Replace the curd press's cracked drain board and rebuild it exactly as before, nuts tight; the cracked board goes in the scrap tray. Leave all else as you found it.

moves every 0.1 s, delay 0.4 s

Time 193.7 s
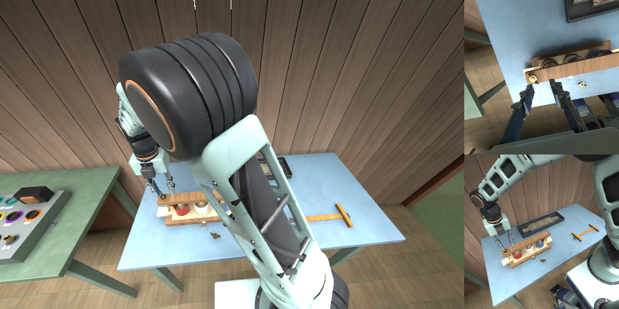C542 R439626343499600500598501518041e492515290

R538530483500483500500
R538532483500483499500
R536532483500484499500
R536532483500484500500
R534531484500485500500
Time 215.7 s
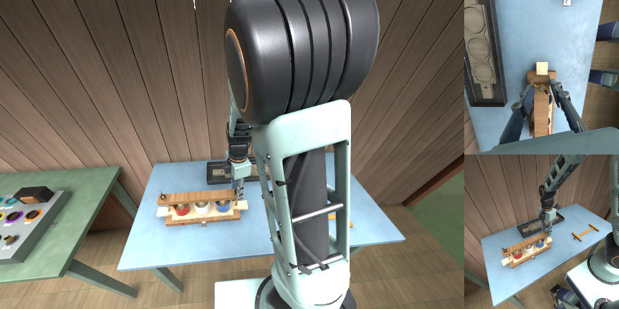C542 R505639354500600500536500407040e512508292

R500493500
R500484500
R501476500
R505471501
R511468503
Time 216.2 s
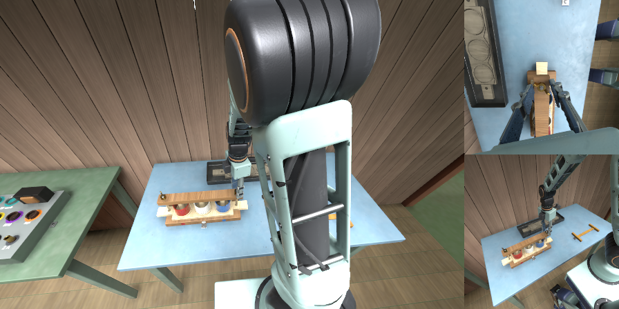C542 R505637354500600500535500406040e513507291

R522472506
R533478508
R539483510
R540485510
R537487509
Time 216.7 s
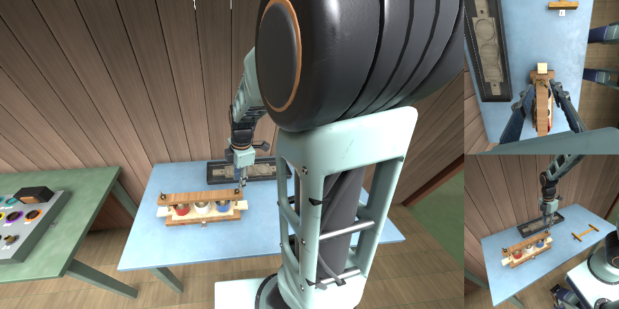C542 R509624355500600500535500406040e518504285

R529490508500500499500
R520493505
R510497503
R503499501
hold
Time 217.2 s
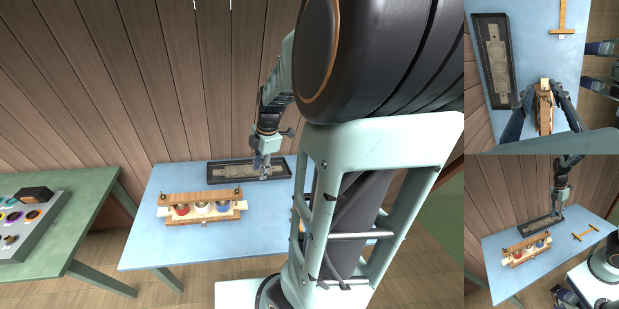C542 R528615360499600500535500406040e524503283

R500500500
hold
hold
hold
hold
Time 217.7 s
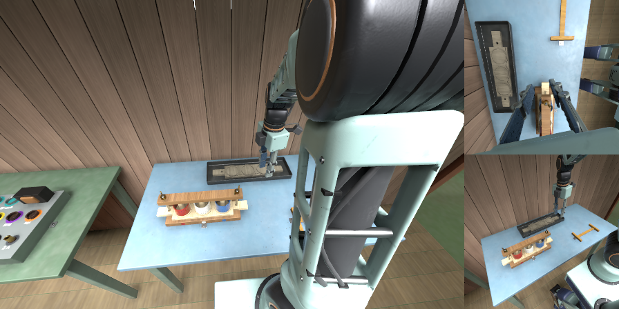C542 R532614361500600500535500406040e525503284

hold
hold
hold
hold
hold
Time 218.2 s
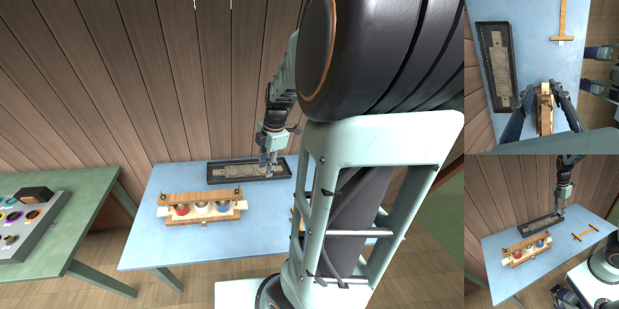C542 R532614361500600500535500406040e525503284

done
